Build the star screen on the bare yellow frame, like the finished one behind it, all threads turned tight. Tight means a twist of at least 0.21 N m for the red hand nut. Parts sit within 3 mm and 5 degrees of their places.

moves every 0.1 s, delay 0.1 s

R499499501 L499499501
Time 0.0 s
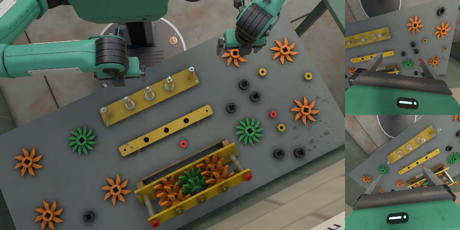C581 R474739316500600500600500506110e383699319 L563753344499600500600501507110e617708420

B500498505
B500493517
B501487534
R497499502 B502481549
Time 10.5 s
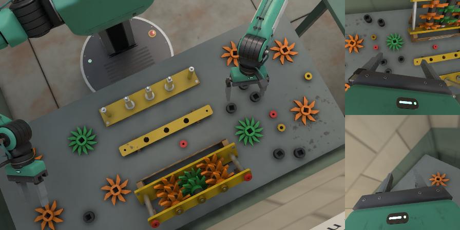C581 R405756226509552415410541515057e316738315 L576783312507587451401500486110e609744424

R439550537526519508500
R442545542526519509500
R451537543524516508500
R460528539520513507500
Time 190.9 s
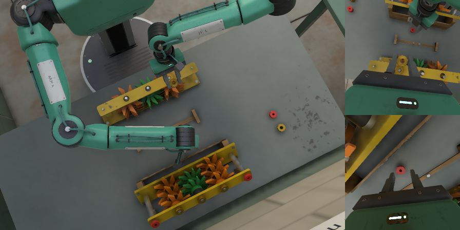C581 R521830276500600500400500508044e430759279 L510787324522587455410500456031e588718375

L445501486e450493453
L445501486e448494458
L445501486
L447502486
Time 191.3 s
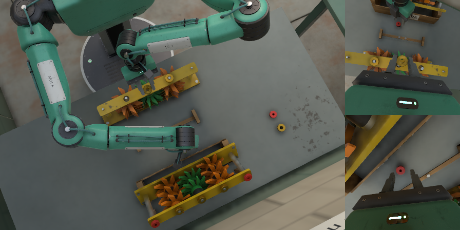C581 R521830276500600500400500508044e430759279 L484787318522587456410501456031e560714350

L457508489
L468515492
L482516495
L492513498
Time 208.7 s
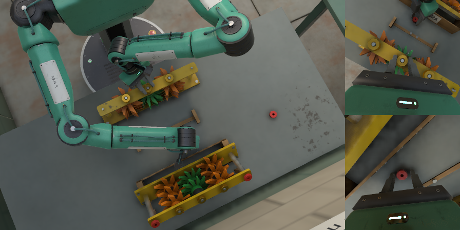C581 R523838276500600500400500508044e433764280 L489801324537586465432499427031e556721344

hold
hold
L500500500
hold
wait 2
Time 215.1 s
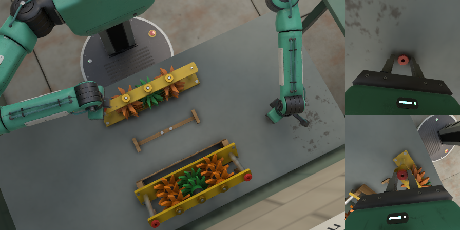C581 R447801305500600500503500600028e357742282 L617837306500600500424500435045e604754393

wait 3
L499500499
L498500499
hold
hold
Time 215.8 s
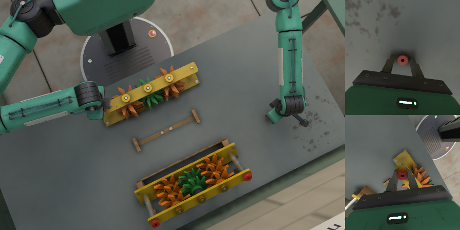C581 R447801305501600500503500600028e357742282 L617837306500600500424500435045e604754393

hold
R497501500
R497498500
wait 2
L499500500500500500460
R497497500 L499500500500500500460
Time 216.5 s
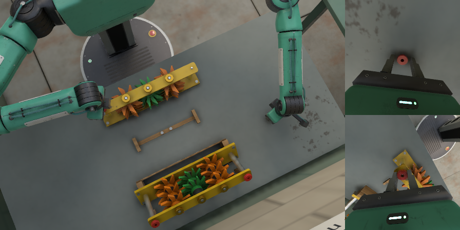C581 R447801305501600500503500600028e357742282 L617837306500600500424500435045e604754393

L499500500500500500461
hold
L499498500
L496488501
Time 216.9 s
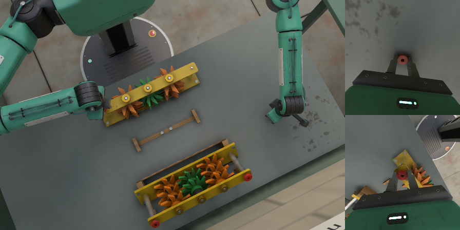C581 R447801305501600500503500600028e357742282 L617837306499600500424500435028e604754393

L491476503
L478469509
L465468516
L457470520
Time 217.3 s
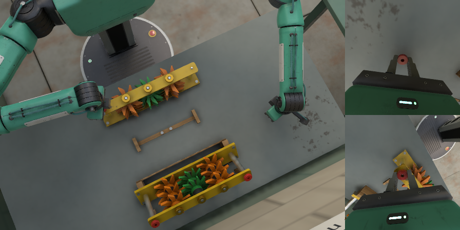C581 R447801305501600500503500600028e357742282 L610827308500600500424500435028e606748400

L454473521e504484519
L453476521
L452476522
L453476522
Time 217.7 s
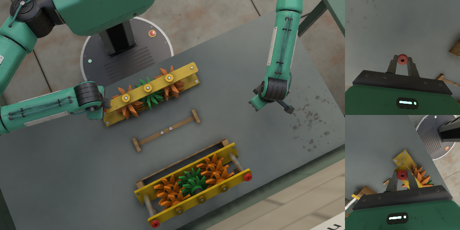C581 R447801305501600500503500600028e357742282 L592815317500600500424500435028e607743408

L452476522
L453476521500499500500e500488508
L453476521e499486505
L453476521
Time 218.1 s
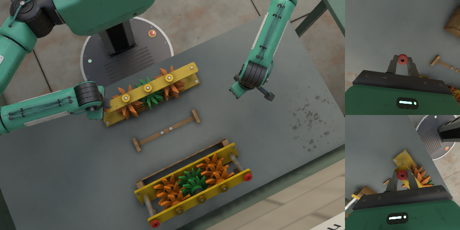C581 R447801305501600500503500600028e357742282 L574806325500600500424500435028e607740411

L452476521
L452476521
L452475521
L453475521e494482489
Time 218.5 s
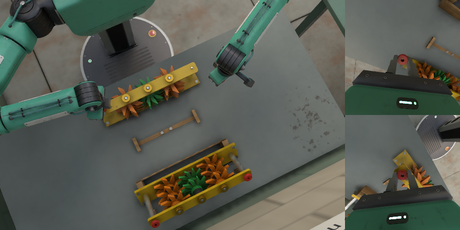C581 R447801305501600500503500600028e357742282 L552794335501600500424500435028e606733410

L454477521e492479487
L459486518
L467496514
L479504508
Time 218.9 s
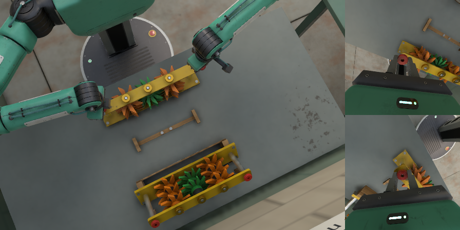C581 R447801305501600500503500600028e357742282 L536787343501600500424500435028e604727406

L488508504
L495507502
hold
hold
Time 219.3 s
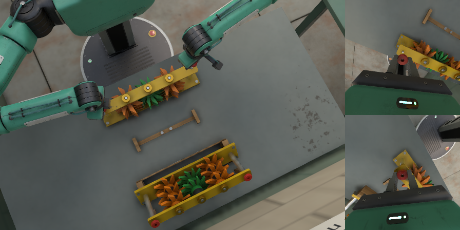C581 R447801305501600500503500600028e357742282 L530789345500600500424500435028e603727402

L499500499
L499502499
L498511499
L498520500
L498522500e501507496
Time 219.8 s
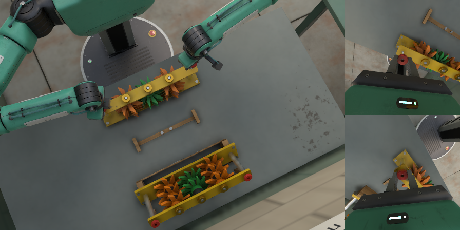C581 R447801305501600500503500600028e357742282 L530792345500600500424500435028e603729401

L499520500
L499514500
L499509500
L499507499
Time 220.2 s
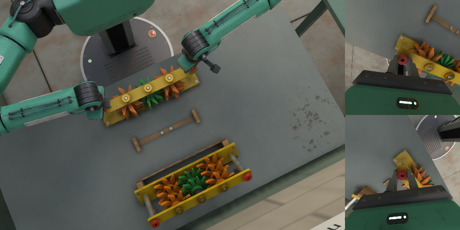C581 R447801305501600500503500600028e357742282 L530799345500600500424500435028e603731400

L499506500500503500500
L499505499500519500500
L499505500500537500500e501504500
L499505500500546501500e501505501
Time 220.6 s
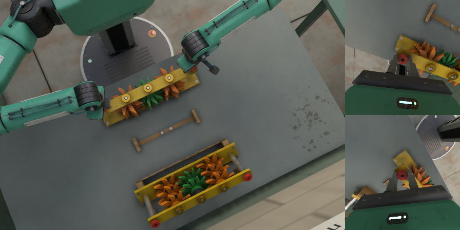C581 R447801305501600500503500600028e357742282 L530800345501600500418501443027e603732400

L499505499501548500500e501505499
L498505499501548500500e501506498
L498505499501548500500e501505499
L498505499501548500500e501507498
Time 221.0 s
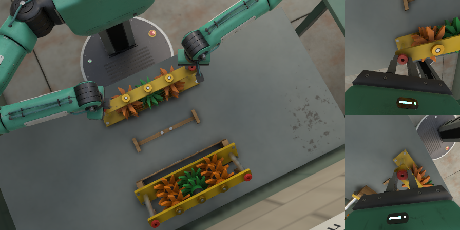C581 R447801305501600500503500600028e357742282 L530800345501600500401501516027e604733400

L497505499501545500500e501506498
L497505500501529500500
hold
hold
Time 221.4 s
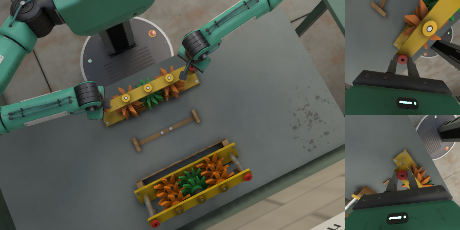C581 R447801305501600500503500600028e357742282 L531800345501600500421501562027e604735400

hold
L496501500
L496497500
L496496500
hold
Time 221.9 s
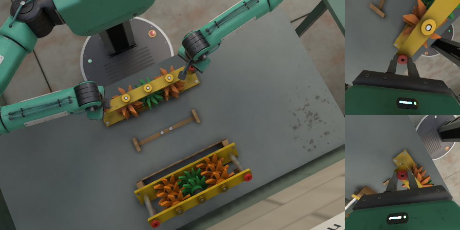C581 R447801305501600500503500600028e356742282 L531800345501600500422501562027e604735400

hold
R497499500500499501510 L496498500500499501510
R497501500500494501500 L496500500500494501500
R498501500500476501500 L498501499500474500500
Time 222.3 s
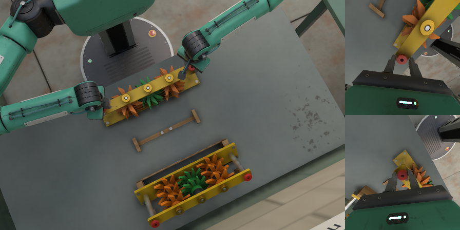C581 R446801305500600500500500600038e357742282 L530800346500600500419500559037e604735400

R501502499500457501500 L500502498500452500500e499495499
R501501499500448501500 L501502498500441500500
R500501499500446500500e500502500 L501501499499440500500e499494501
R500501499500445500500 L500501499499439500500
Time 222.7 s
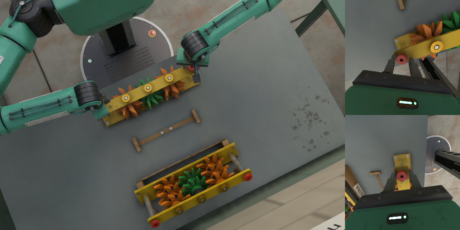C581 R446801306500600500444500583038e357743281 L530800345500600500400500497037e604733399

R500501499500446500500 L500500499500439500500e499495500
R501501499500446500500 L500500499500439501500
R501500498499446500500e500500500 L500500499499439500500e500494502
R500500499499446500500 L500501499500439500500e498491500
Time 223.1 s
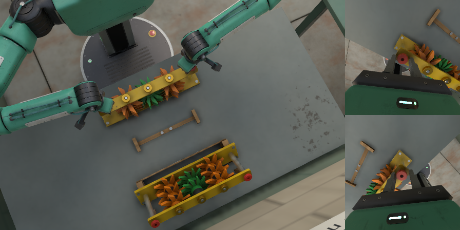C581 R446801305500600500400500507038e357745281 L530800345500600500450500414037e603731400

R500501499500445500500 L500501499500439500500
R500501499500445500500 L501500499500439500500e499494501
R500501499499446500500 L501501499500439500500
R500501499499445500500 L500501499499438500500e499493501
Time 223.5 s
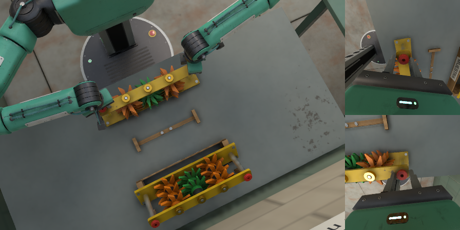C581 R446801305500600500426500433038e357746281 L530800345500600500536500407037e603728400

R500501499500446500500e499502500 L500501499499439500500
R500501499500446500500 L500500499500440501500
R501501499499449500488 L500501499500439501500e498494501
R501501499499469500500 L500501499500438500500
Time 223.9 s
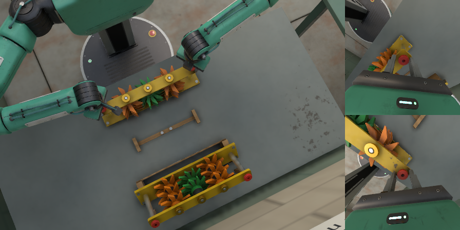C581 R446802306500600500486500401037e357747281 L530800345500600500591500459037e602726400

R500500500500494500500e500498500 L500500499500439500500
R500500500501524500500 L501500499499439500500
R500500500501548500497e501495500 L501501499499439500500e497492501
R500500500501559500500 L500501499500439500500
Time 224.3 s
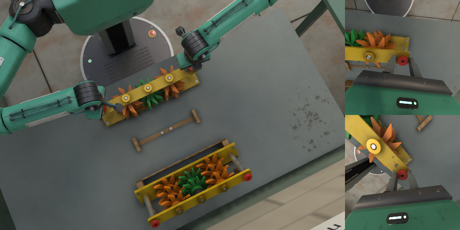C581 R446802305500600499469499405028e357747281 L530800345500600499583500555037e601722400

R500500500501560500500 L500500499500443500488e497493500
R500500499501560500500 L500500499500465500500
R500500499501561500500e500496500 L500501500500492500500
R500500499501560500500 L500501499500524500500
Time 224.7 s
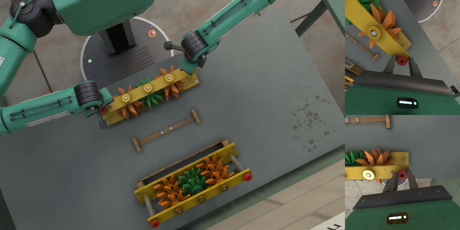C581 R446802306500600500411500454028e357746281 L530800345500600500544500590037e600720400

R499500498500560500500e500494501 L500501499500548500500
R499500498500561500500 L500501500501560500500e502508502
R499500498501560500500 L500501499501562500500
R498500498501560500500 L499501499501562500497e502506500
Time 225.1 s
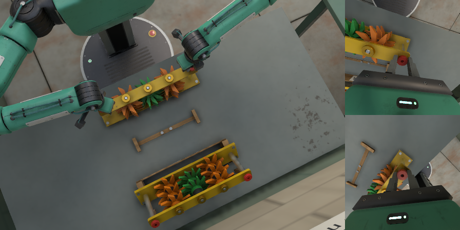C581 R447802306500600500413500548028e357744281 L530800345500600500595500531028e601724401

R498500498501560500500 L499501499501561500500
R498500499500560500500e500494501 L498501499501561500500
R497500499501560501500 L498501499500561500500e501506499
R497500499501560501500 L497501499500562500500
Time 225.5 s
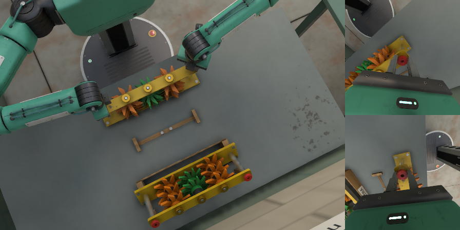C581 R447802305500600500482500598028e357743282 L531800345500600500584500445028e602726401

R497500500501560500500 L497501499501562500500
R497500500501560500500 L496501499501562500500e501507497
R497501501501560500500 L496501500501562501500e501504499
R497501501501560500500 L496501500501561501500e501505499
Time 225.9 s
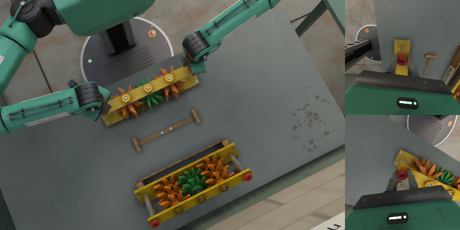C581 R447802305501600500565500576028e357742282 L531800345500600500509500400028e603729400

R498500501501560500500 L496501501501561501500e501506499
R498500501501559500500 L497501501500561500500e501506499
R498500502502559500500 L498501501500561500500
R498500502502560500500e499496501 L498501500501562500500
